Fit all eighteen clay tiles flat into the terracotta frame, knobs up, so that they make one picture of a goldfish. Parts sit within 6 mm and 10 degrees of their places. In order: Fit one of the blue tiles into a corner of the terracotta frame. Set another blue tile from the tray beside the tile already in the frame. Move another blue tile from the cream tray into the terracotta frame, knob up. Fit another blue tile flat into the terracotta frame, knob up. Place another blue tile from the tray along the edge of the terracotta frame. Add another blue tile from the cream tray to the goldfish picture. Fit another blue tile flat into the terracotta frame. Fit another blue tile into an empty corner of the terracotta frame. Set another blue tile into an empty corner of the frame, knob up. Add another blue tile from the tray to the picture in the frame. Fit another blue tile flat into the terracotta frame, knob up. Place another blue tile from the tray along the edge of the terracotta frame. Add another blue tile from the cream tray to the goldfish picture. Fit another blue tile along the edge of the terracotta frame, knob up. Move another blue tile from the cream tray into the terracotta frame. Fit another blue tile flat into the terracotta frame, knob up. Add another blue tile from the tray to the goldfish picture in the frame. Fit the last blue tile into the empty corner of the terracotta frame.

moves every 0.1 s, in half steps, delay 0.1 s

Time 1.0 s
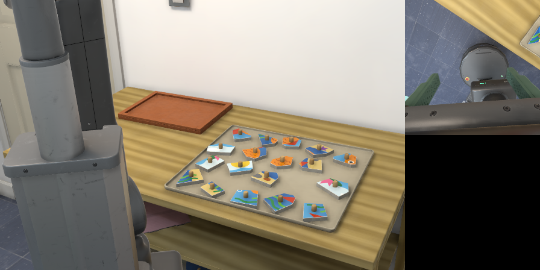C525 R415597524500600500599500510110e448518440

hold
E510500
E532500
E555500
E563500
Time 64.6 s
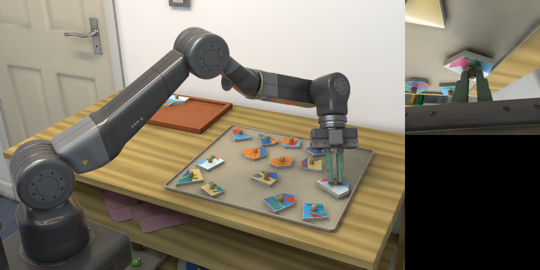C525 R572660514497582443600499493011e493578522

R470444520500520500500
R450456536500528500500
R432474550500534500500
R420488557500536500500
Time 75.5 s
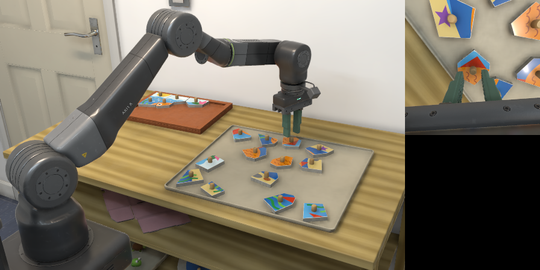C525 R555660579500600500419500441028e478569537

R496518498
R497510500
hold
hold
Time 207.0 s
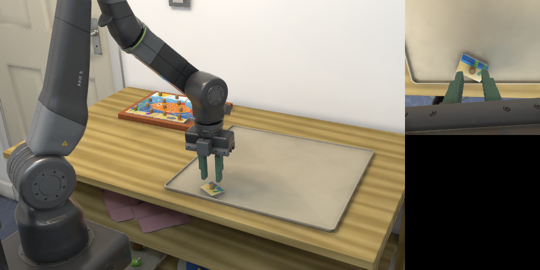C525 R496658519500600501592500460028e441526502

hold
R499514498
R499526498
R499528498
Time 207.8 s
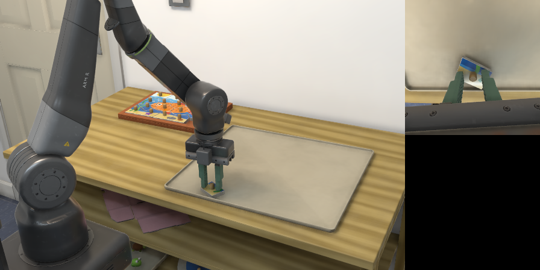C525 R496664518500600500592500460028e446529504

R500498500500500500479
hold
hold
hold
hold
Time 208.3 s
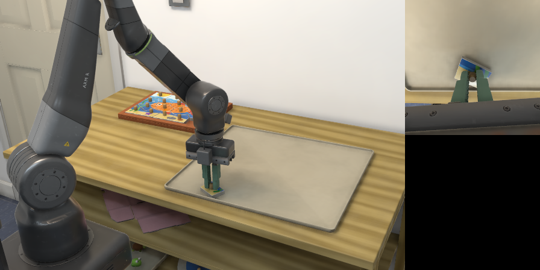C525 R496664519500600500592500460011e446529504

hold
R497498500500500500496
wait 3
R499480498
R498460501
R497446515500498500500
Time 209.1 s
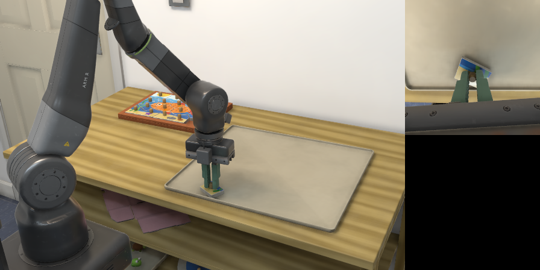C525 R496663519500600500592500460011e445528504

R494442532500494500500
R490452559500490500500
R487470581500488500500
R486486599500486500500
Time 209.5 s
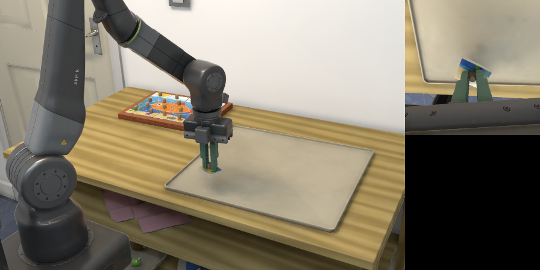C525 R495651525500600500593500464011e437525501

R485494605501486502500
R483498606501486502500
R486500607503488500500
R485500605502488499500
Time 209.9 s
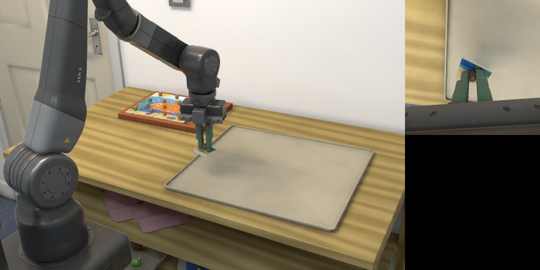C525 R492650548499600500596501474011e436527511

R485498605502486499500
R483498606503486500500
R483498606501488502500
R485498605500488500500
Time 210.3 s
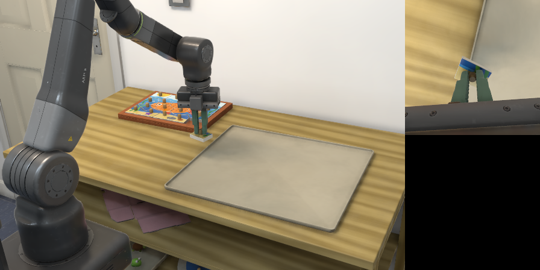C525 R489650571500600500599500483011e436532522

R485498605502486499500
R485498605503486500500
R484498603501486502500
R487502598500488500500
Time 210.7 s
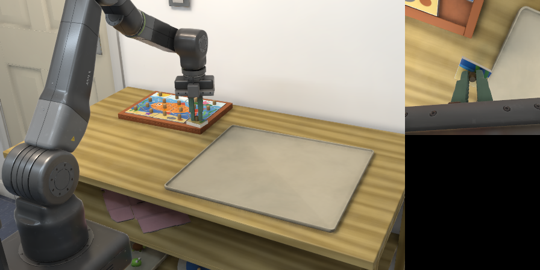C525 R486649594500600500600500493011e436539535

R488508590502488499500
R489524571503488500500
R490536553503488500500
R495534529
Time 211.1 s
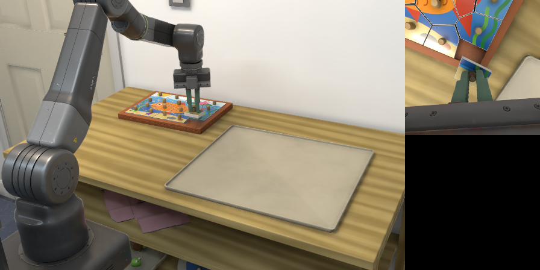C525 R483652614499600500600501502011e437548547

R497524512500496500500
R500512503
hold
hold
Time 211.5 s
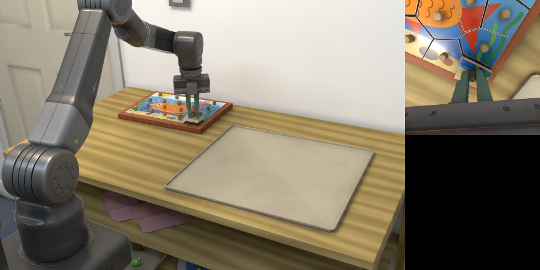C525 R482658618499600500600501506011e437553552

hold
hold
hold
R500496497
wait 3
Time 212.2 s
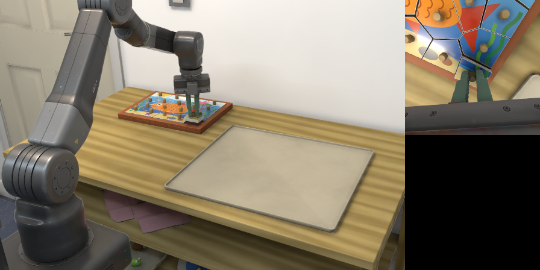C525 R482658618499600501600501506011e437552551

R500504497
R499508496
R498512497499502498500
R499514498
R499514498
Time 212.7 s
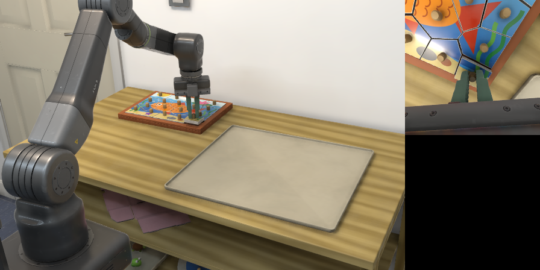C525 R482659618500600500600500506011e437553552

R500512497
hold
hold
hold
